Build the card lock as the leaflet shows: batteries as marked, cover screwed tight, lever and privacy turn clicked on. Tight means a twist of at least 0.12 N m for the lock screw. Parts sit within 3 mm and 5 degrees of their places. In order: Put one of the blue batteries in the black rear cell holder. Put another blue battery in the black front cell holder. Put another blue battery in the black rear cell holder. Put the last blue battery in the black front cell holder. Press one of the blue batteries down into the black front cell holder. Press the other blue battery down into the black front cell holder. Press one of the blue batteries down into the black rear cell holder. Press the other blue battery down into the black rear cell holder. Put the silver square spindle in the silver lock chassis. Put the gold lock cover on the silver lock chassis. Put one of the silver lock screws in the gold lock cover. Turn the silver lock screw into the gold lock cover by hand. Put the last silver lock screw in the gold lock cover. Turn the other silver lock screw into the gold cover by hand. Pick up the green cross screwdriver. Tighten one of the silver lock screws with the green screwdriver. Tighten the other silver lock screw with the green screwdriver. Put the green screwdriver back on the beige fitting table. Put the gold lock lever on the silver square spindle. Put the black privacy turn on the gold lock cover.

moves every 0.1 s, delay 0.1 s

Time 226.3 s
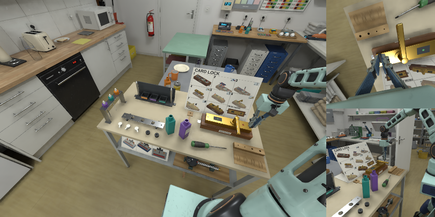C547 R622638347500600499405500532009e590527280

R496502510501500499500e500503506
hold
R500500500
hold
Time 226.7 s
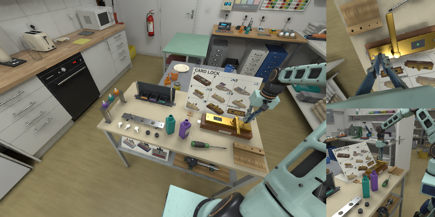C547 R618639356501600500405501532009e589529283

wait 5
R500503500
R500506500500500501500
R500509500
R501511500
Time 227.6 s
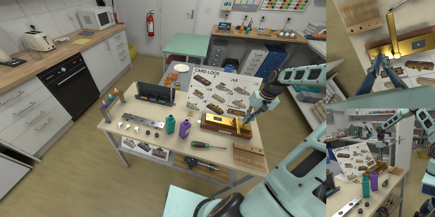C547 R618640356500600500405500532009e590530284

R500513500
R500514500
R500511500
R500507499
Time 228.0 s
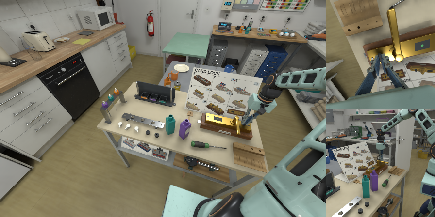C547 R619645356500600500405500532009e592532285

hold
hold
R501502499
R501499499
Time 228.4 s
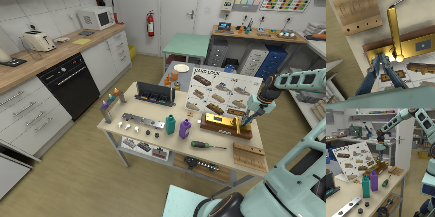C547 R619646357500600500405500532009e592532286

R501498499
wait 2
R501500500
R501501500
hold
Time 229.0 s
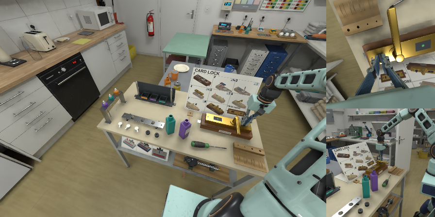C547 R619646356500600500405500532009e592532285

hold
R501502499500500500517
hold
R500501500
hold
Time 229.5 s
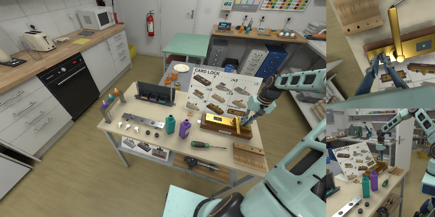C547 R619646356500600500405500532019e592532285

hold
hold
R500497500
R500492500
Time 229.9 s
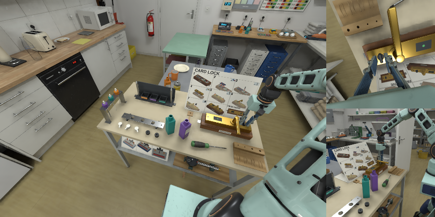C547 R619646356500600500405500532026e592532285

R501484500
R501475500
R500471495
R499470486
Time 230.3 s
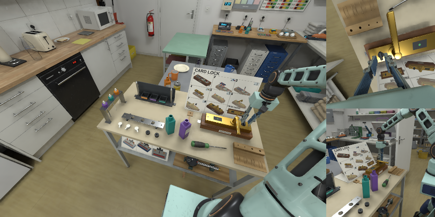C547 R619640356500600500405500532026e590529284

R499471473
R498472461
R498472452
R497473450e477475463
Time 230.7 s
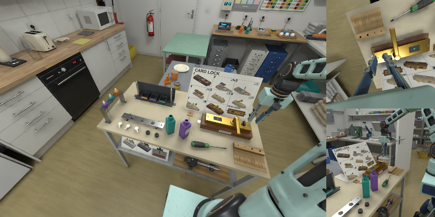C547 R618627345500600501405500532026e583519273

R497477457
R498483469
R499490482
R500497492
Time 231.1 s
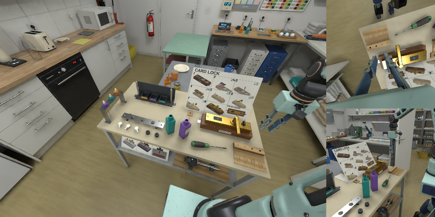C547 R617616327500600501405500532026e573509260

R500500498
hold
R500500501499500500500
hold
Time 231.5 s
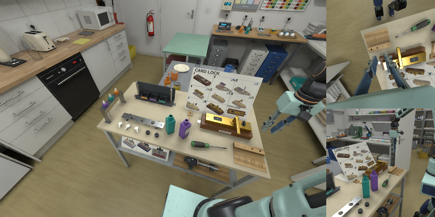C547 R617615325500600501405500532026e572509259

hold
hold
hold
R500500500
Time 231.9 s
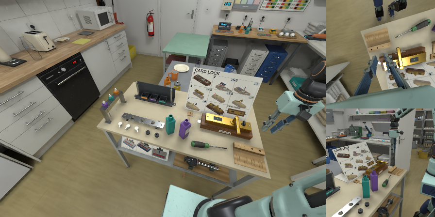C547 R617615325500600500405500532026e572509259

hold
hold
hold
hold
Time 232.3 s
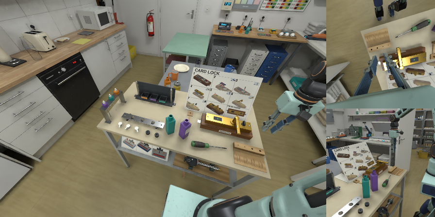C547 R617615325500600500405500532026e572509259

hold
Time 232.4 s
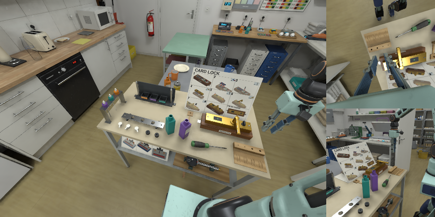C547 R617615325500600500405500532026e572509259

hold
hold
hold
hold
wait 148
done
